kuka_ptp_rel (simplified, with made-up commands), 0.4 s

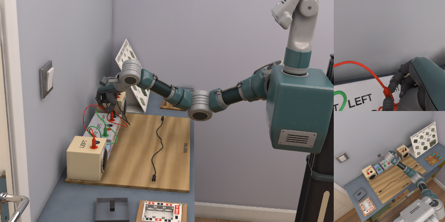R joints 54 21 -32 84 5 -98 57, 692 -208 121, 11 -3 -99, 77 -63 10, 2, tips 17 34 106, 19 57 108, 7 45 63, -10 42 56, -22 41 51. Torso joints 651. Base. Camera 296 1306 776, 10 -92 -38, -99 -13 6

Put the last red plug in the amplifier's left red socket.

PTP_REL {A1 -7.31, A2 0.02, A3 6.93, A4 9.00, A5 1.34, A6 4.54, A7 8.94}
GRIP(0.4)
